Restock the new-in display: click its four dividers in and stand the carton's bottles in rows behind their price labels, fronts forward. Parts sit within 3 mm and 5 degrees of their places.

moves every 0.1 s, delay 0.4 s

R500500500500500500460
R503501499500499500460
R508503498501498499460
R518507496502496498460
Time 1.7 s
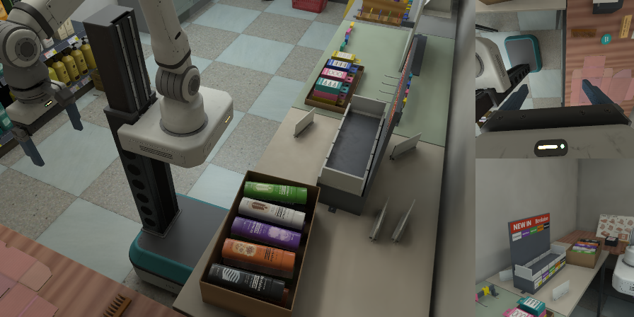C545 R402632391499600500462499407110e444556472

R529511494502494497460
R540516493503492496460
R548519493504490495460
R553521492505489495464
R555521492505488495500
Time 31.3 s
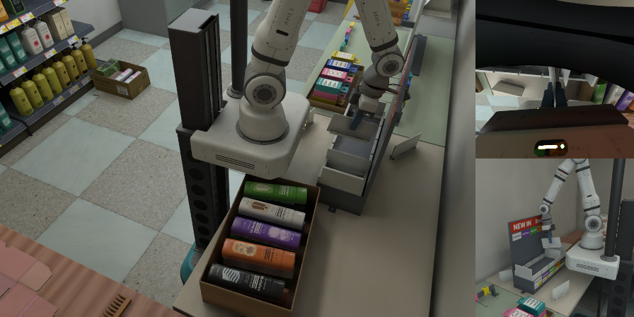C545 R589679463485599500474496403003e547544463

R517522521501506494500
R510517512501504496500
R505512506
hold
hold
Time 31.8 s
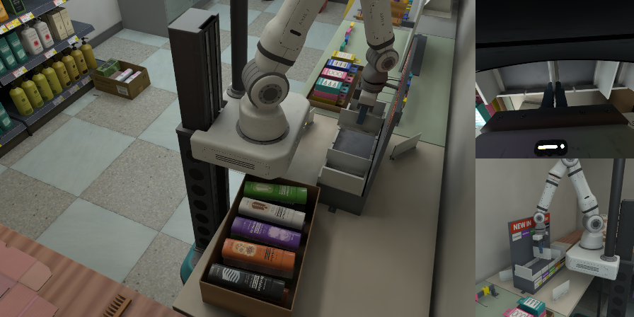C545 R601691480498600499459499409003e560549472

R500500500
hold
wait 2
R500501499
R500502499
R499504500
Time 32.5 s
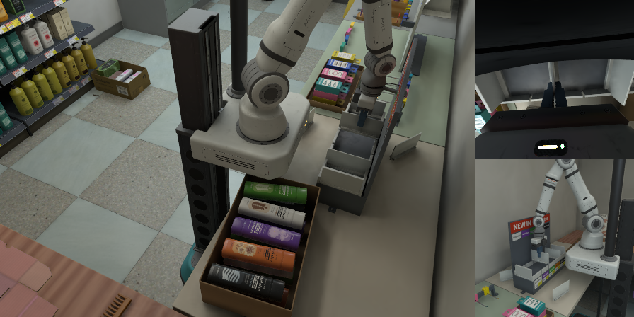C545 R602694481500600500457500410003e564551473

R499507500500499499500
R500511500
R500513500
R500516500
R500518500
R500520500
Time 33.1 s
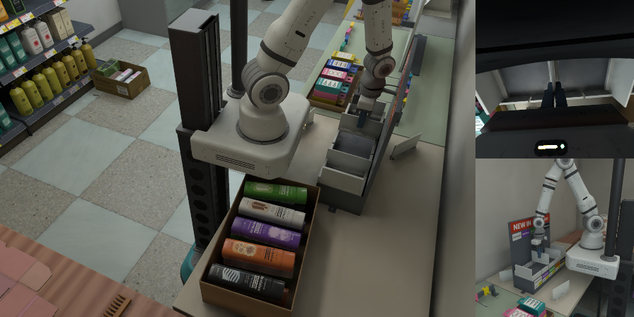C545 R602697481501600500458500409003e567553474

R500520499
R500525499
R499530499
R499528499
R502500500500500500500
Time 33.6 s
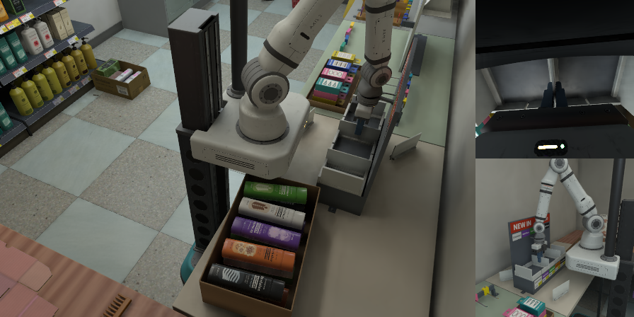C545 R602703481501600500458500409004e573557475

hold
hold
hold
hold
R502498500
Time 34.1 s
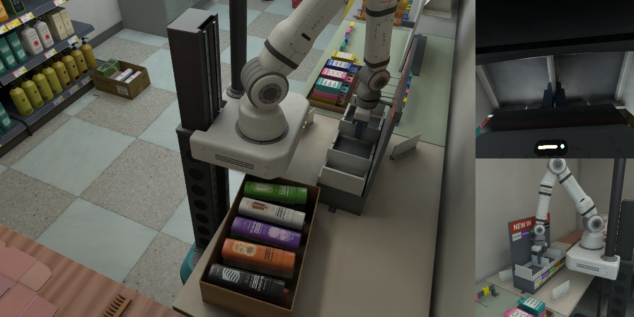C545 R602706481501600500458500409003e575558476

R502495500
R501490500
R501485500500500501500
R501485500
R500490500
R500494500
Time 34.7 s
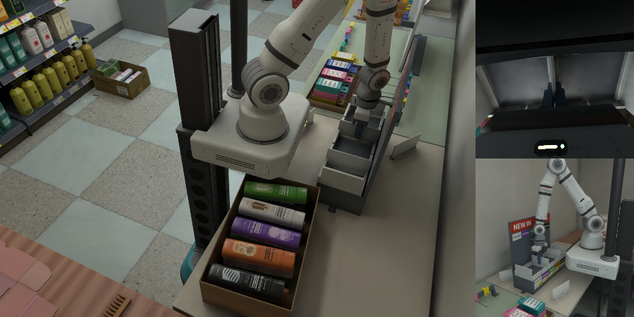C545 R602706481501600500458500409003e574558476

hold
hold
hold
R500497500
R500495499
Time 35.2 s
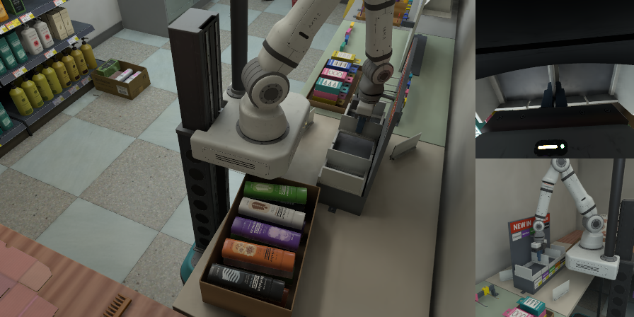C545 R602700481500600500458500409003e570555475

R499493499
R499493499501500500500
R499495500
hold
hold
